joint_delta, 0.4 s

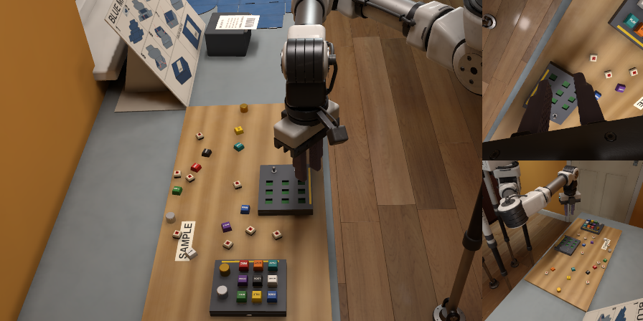R joints 50 93 -77 135 -78 97 -49, 555 104 174, -1 1 -100, 70 71 0, 26. Torso joints 588. Base. Camera 570 855 885, 10 -73 -67, -99 -5 -9

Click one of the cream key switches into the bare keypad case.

R571466427376411479421500 B500500500
